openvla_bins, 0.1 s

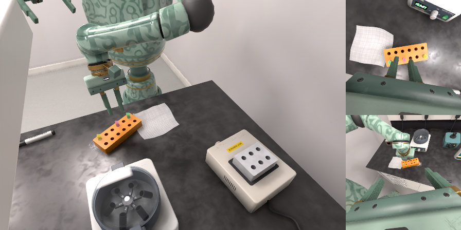R -361 -311 633, 62 78 5, -63 53 -57, 110. L -182 -19 662, 18 87 46, -87 36 -34, 26. Camera 540, -2 -72 -69

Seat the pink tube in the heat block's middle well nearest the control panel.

128 128 128 128 128 128 255 127 130 130 128 128 128 60
